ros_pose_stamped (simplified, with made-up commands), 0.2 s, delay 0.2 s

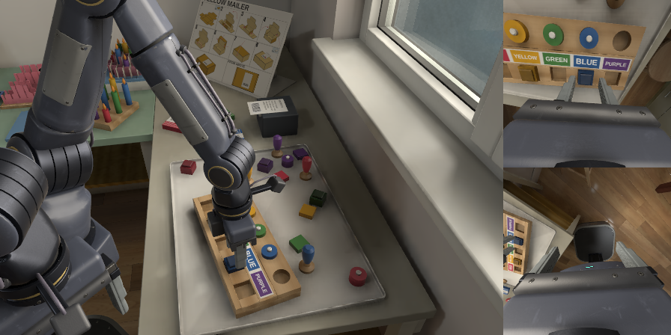R 373 56 251, 0 0 -100, 0 -100 0, 110. L 335 368 76, 0 0 -100, 87 -50 0, 44. Base. Camera 680 20 688, -50 59 -63, 77 64 -2
right_pose: {position: {x: 0.3729, y: 0.0560, z: 0.2511}, orientation: {x: 1.000, y: 0.000, z: -0.001, w: 0.001}}
right_gripper: {position: 0.1100}
left_pose: {position: {x: 0.3354, y: 0.3680, z: 0.0764}, orientation: {x: 0.865, y: 0.502, z: 0.000, w: 0.001}}
left_gripper: {position: 0.0440}
base: {forward: 0.0000, left: 0.0000, turn_left: 0.000}

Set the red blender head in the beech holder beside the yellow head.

right_pose: {position: {x: 0.3734, y: 0.0561, z: 0.2509}, orientation: {x: 1.000, y: 0.000, z: -0.001, w: 0.000}}
left_pose: {position: {x: 0.4058, y: 0.4170, z: 0.1024}, orientation: {x: 0.880, y: 0.475, z: -0.001, w: 0.001}}
base: {forward: 0.0001, left: -0.0001, turn_left: 0.000}
